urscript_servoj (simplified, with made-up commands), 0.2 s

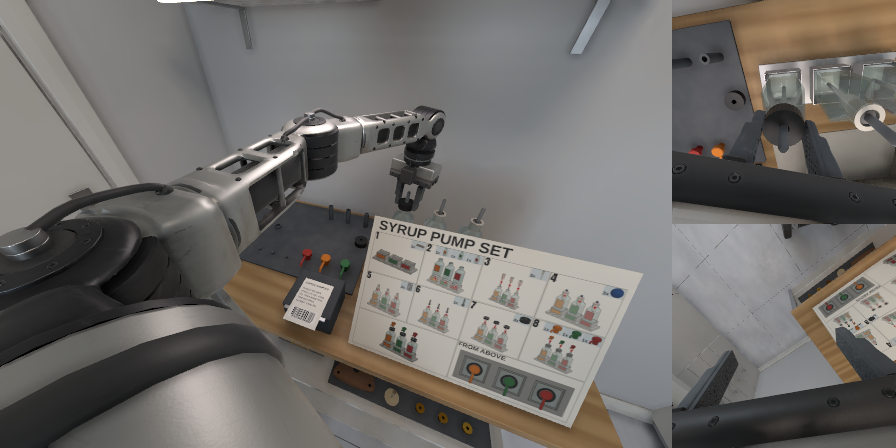R joints -18 131 40 103 -49 94 -145, 370 -284 432, 0 0 -100, 0 100 0, 110. L joints 89 26 -90 41 90 -89 -163, 609 282 194, 0 0 -100, 4 -100 0, 42. Torso joints 480. Base. Head 44 40. Camera 100 59 544, 55 54 -64, 70 -71 0
right: servoj([-0.3166, 2.2918, 0.6980, 1.7904, -0.8474, 1.6492, -2.5220])
right: rq_move(0)
left: servoj([1.5527, 0.4583, -1.5793, 0.7155, 1.5715, -1.5492, -2.8428])
left: rq_move(158)
set_torso([0.480])
set_base([0.000, 0.000, 0.0000])
set_head([0.7757, 0.6904])

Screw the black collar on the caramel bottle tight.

right: servoj([-0.3175, 2.2931, 0.6985, 1.7880, -0.8467, 1.6497, -2.5233])
left: servoj([1.5490, 0.4599, -1.5777, 0.7199, 1.5688, -1.5462, -2.8753])
left: rq_move(172)
set_base([0.000, 0.000, -0.0001])
set_head([0.7729, 0.6901])
